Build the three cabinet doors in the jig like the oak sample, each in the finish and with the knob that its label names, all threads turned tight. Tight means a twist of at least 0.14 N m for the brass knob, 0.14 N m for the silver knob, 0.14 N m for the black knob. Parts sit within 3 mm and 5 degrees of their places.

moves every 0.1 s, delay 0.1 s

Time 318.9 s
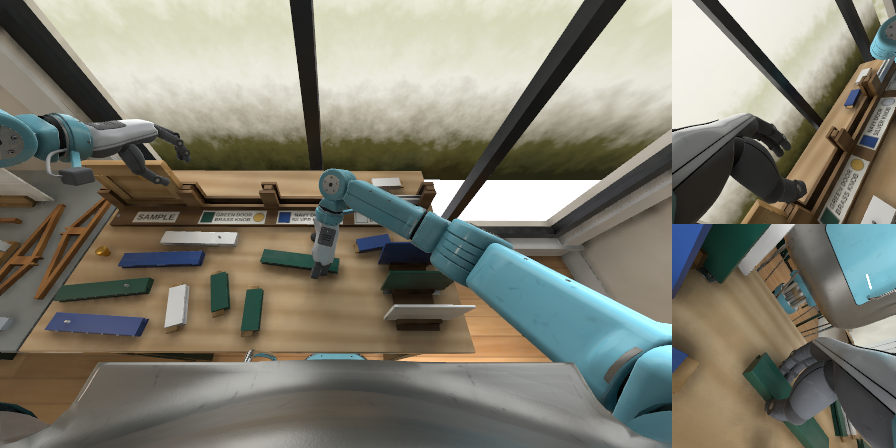C556 R489639312475597503486500401030t515523624i523568625m506570625e555584291 L416581339508598519463521409048t515485624i524422626m506422625e371564248 E500556

R500472500t502529490i499487496m499485494e508491507
R500474500t503533488i498485495m499483493e508490508
R500482500t503537485i498483494m500481492e506491506
R500491500t504541483i498481494m500479491
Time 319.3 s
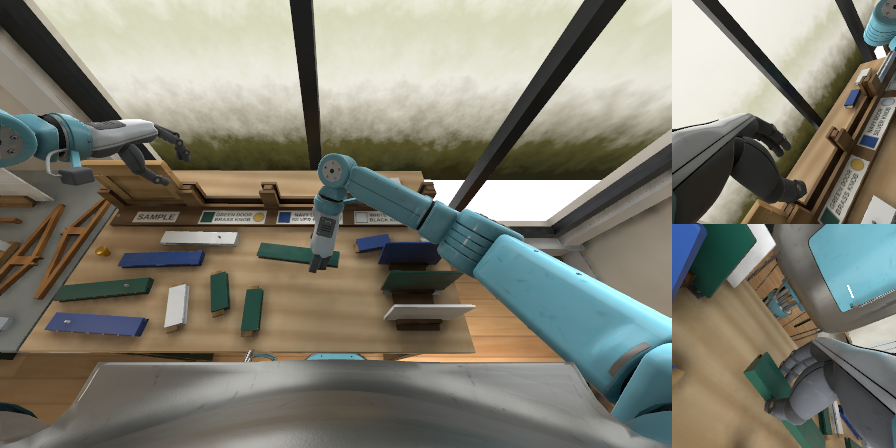C556 R489628312475597504486500401031t516523624i523568625m506570625e557581294 L416581339508598519463521409048t515485624i524422626m506422625e371564249 E500556

hold
hold
hold
R499496502501506501500 L503502501497497497500t500497500i500503500m500503500
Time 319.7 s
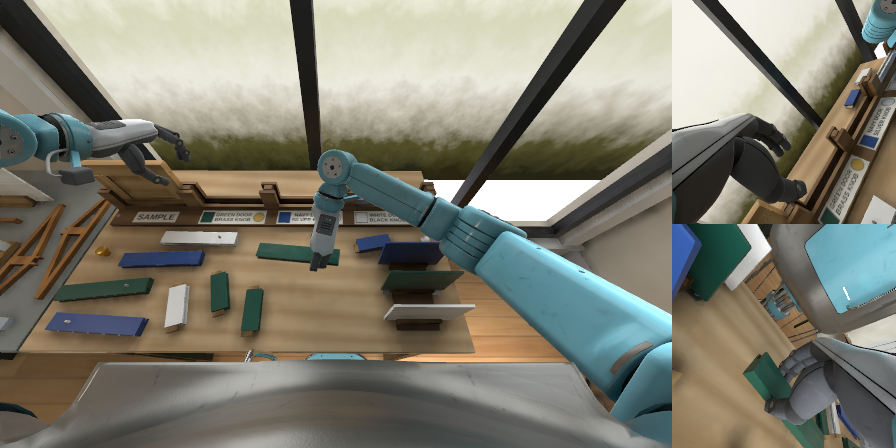C556 R489627312475597503486500401030t515523624i524567625m508570625e558580295 L416581339508598519463521409048t515485624i524422626m506422625e371564249 E500556

R498492505502513502500 L506504502492494493500t500495500i500505500m500505500
R497487509503523502500 L512507503486489488500i500505500m500505500
R495483512504531502500 L516510504481485484500t500495500i500504500m500505500
R494480514505536503500 L518513504478482481500t500496499m500502499
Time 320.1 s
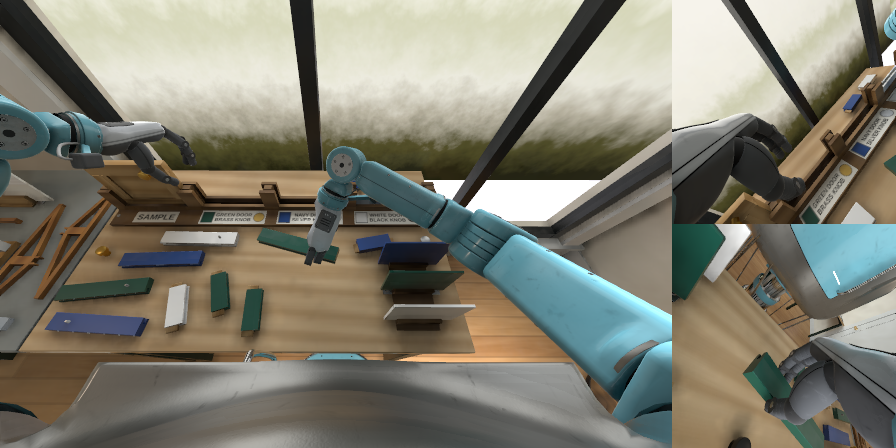C556 R488623315475596513462503408030t515523624i524567625m508570625e562581294 L420583340519598506476511404039t516481625i524427626m506426625e373566253 E500556

R493478515506539503500 L519514504477481479500t501484497i499508498m500507498
R493477515506540503500 L519515504476480479500t500498500i500502500m500501500
R492477515505539503500 L519516504476480479500t500490498i500506499m500506499
R492479515504538503500 L519516503476480479500t499507501i501497501m500497501
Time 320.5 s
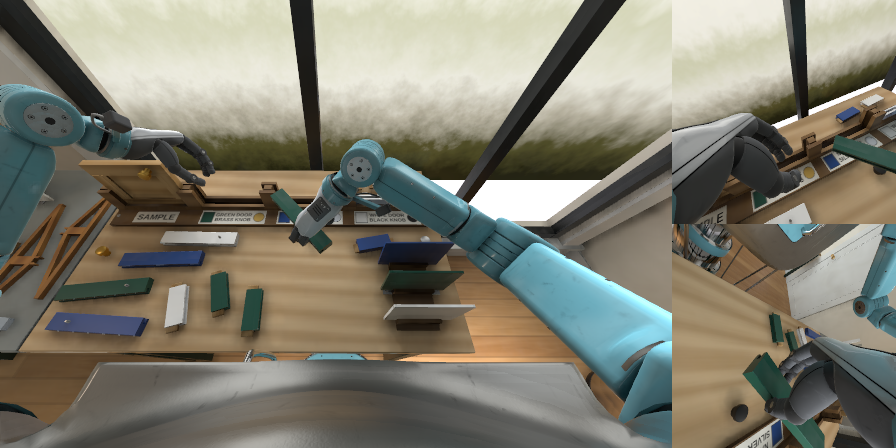C556 R486614322485593533418507443030t515523624i524567625m508570625e571584291 L429589340549586484503480402026t516472623i523432625m506431624e380572262 E500556

R492480515505535503500 L519516502476481479500m500498501
R494485511504527502500 L519516502477481480500
R497490507502518502500 L519517502477480480500i500498500
R499495503501509501500 L519517501476480479500
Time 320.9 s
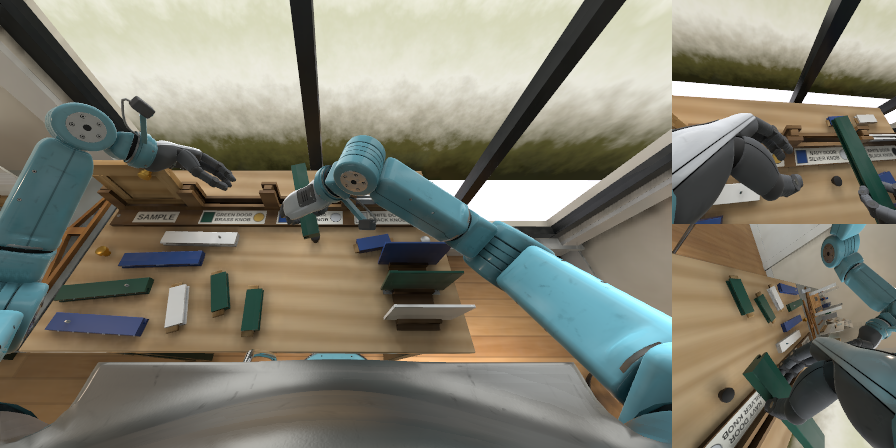C556 R484607328499591542401506484030t515523624i524567625m508570625e570585290 L438595341577559476517445418033t515477624i524430625m506429625e386578266 E500556

L520517500476480479500
R500500500 L520517500476481479500
L521517500476481479500
L522516500477480479500
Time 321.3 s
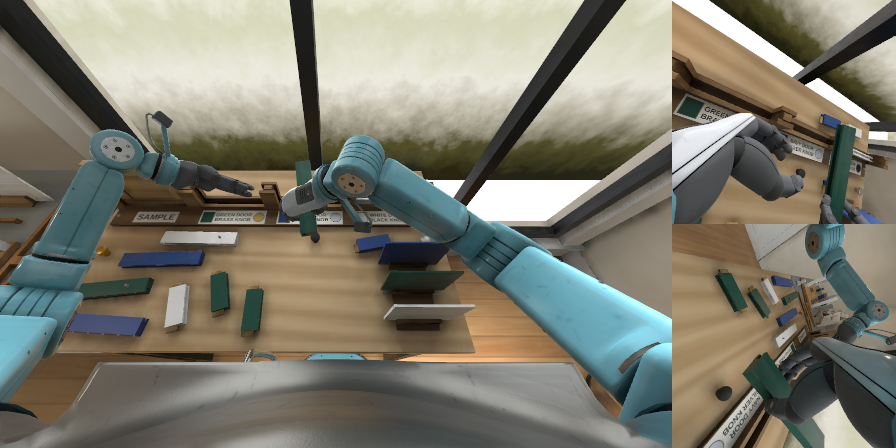C556 R483606328500590543401506489030t515523624i524567625m508570625e569586290 L447601342596524486514415449034t515478624i524429625m506429625e392586265 E500556

L522516499478481480500
L524514500480485484500
L527511501484489487500
L530507503489494492500
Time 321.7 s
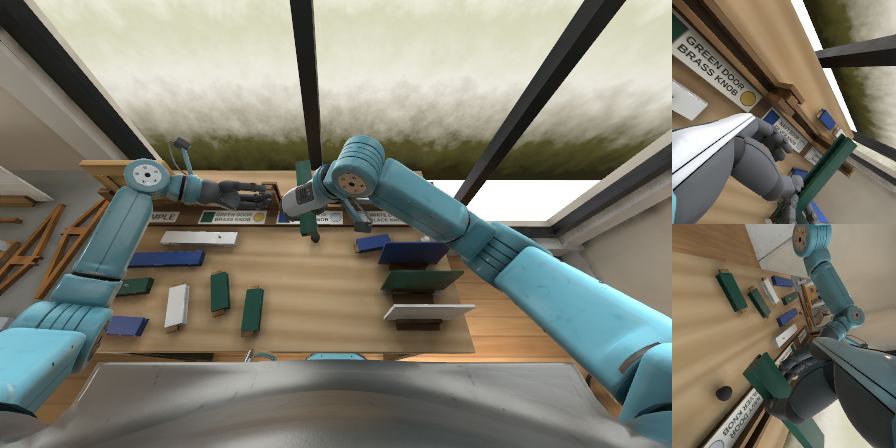C556 R484606329500590543401506489030t515523624i524567625m508570625e569586290 L458606343600497507499402479034t515478624i524429625m506429625e399594262 E500556

L529504504494498496500
L523501504497500498500
L515501502498501499500
L507500501
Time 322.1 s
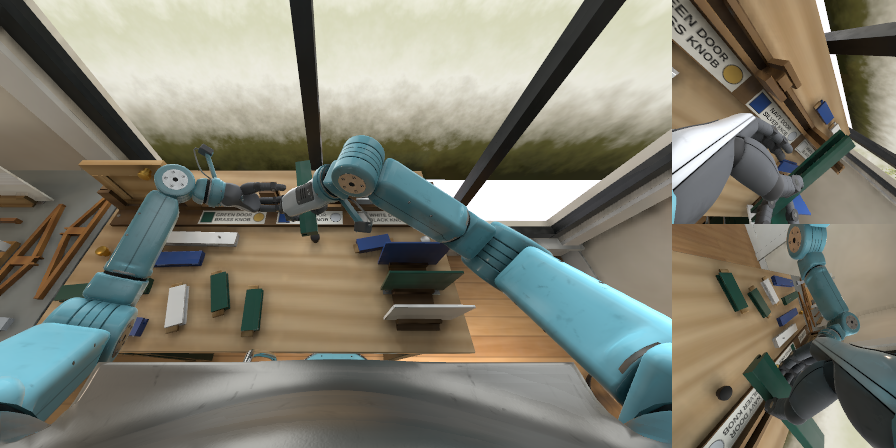C556 R484606329500590543401506489030t515523624i524567625m508570625e569585290 L468607344599491511493401488034t515478624i524429625m506429625e405597264 E500556

hold
hold
hold
Rt505541482 L505500500500499501500
L510499500
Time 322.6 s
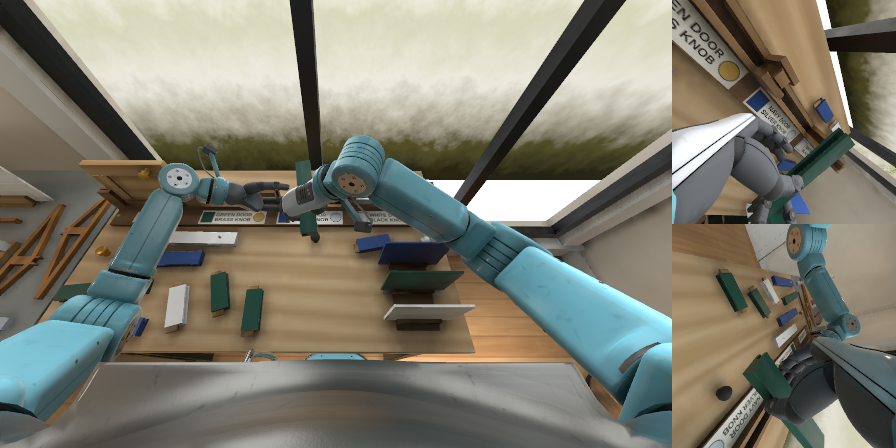C556 R484606329500590543401506489030t515523624i524567625m508570625e569586290 L470607344599491510493401488034t515478624i524429625m506429625e406597265 E500556

L516498501500499501500
L518498502500499501500t500498500i500503500m500503500
L516498502t500495500i500505500m500505500
L510499501m500505500
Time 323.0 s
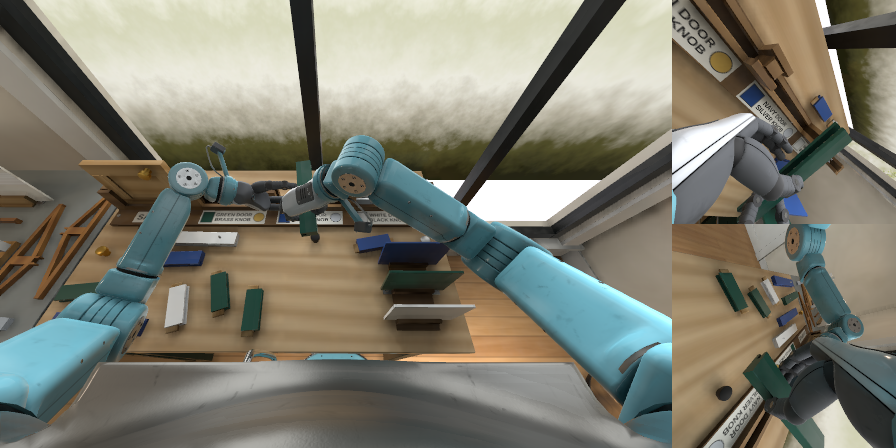C556 R484606329500590543401506489030t516523624i524567625m508570625e569586290 L475607345599493512494401488033t515477624i524429625m506429625e408598266 E500556

Li500505500m500505500
L501500500t500497500i500505500m500505500
Lt500497500i500505500m500505500
Lt500497500i500505500m500505500
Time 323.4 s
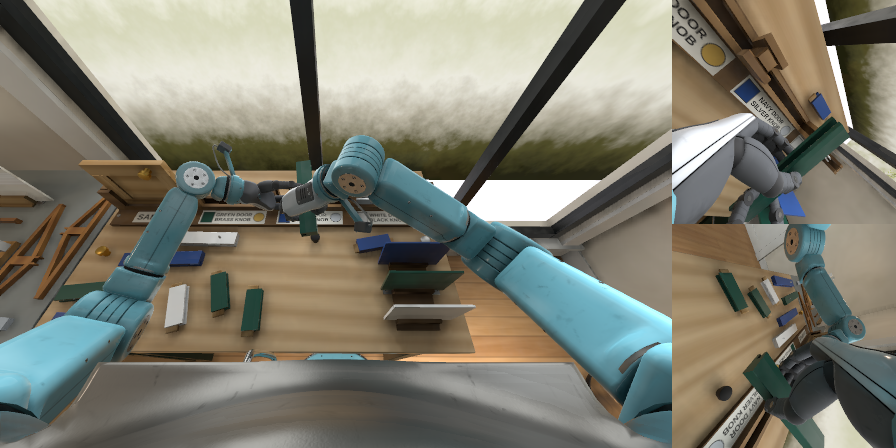C556 R484606329500590543401506489030t516523624i524567625m508570625e569586290 L478606345599493512495401488022t515473624i524435625m506436625e410598266 E500556

Ri497482494m497478490 Lt500497500i500505500m500506500
Lt500501500i500505500m500501500
Lt500497499i500502499m500502498
Lt501488497i499504498m500505497
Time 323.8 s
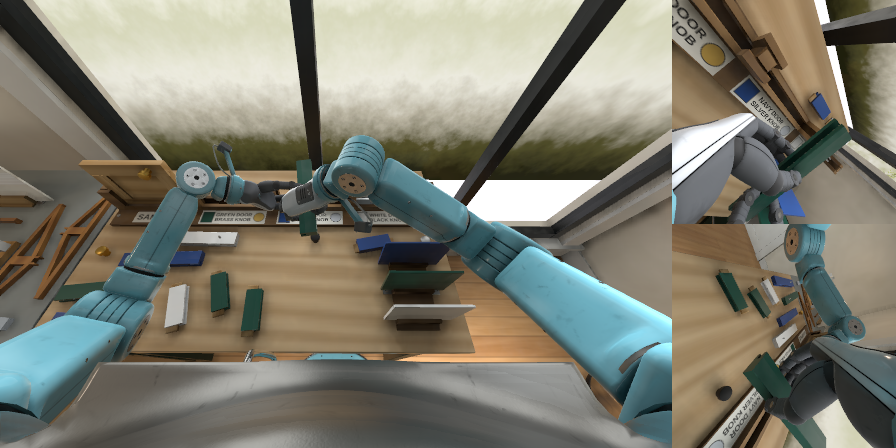C556 R484606328500590543401506489030t516524624i524568625m505570625e569586290 L478606345599493512495401488017t515472624i524440626m506440626e410598266 E500556

Lt502479494i498507497m499509496
Rt502522494i499490498m500489496 Lt502477493i498509497m499510496
R500499500t501500500i500499500m500499500 Li498510497m499511496
Rt500499500i500501500m500501500 Li498511496
